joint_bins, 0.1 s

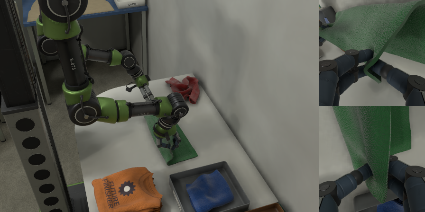R joints -3 -5 85 6 -104 4, 405 -185 92, 26 7 -96, 96 -5 26, 0, tips 0 -5 142, 12 6 145, -12 5 144. L joints -2 -16 87 15 -44 -103, 411 82 107, 25 -78 -57, 40 62 -67, 0, tips 0 5 141, 12 -6 144, -12 -6 144. Torso joints 838. Base. Camera 61 -1103 1152, 23 72 -65, 95 -30 0

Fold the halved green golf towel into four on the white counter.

127 136 117 126 126 126 0 128 128 128 128 128 128 128 128 128 127 134 121 124 121 137 0 128 128 128 128 128 128 128 128 128 128 128 128 128
